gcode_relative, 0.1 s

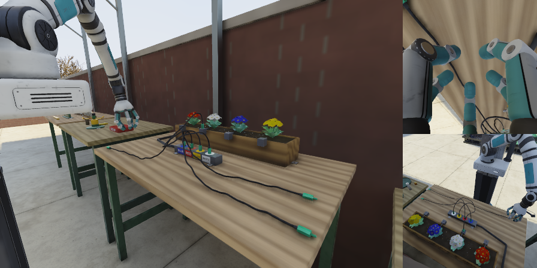R 460 403 931, 8 -15 -98, 41 -90 17, 50, tips 0 -33 147, 32 -11 146, 19 27 147, -19 27 147, -31 -10 146. Base. Camera 27 -643 1119, 68 70 -22, 72 -70 -3

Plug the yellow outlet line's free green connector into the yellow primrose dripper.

G91 G1 X-14.6 Y15.3 Z-11.1 A1.7 B0.6 C-2.3 S50.1
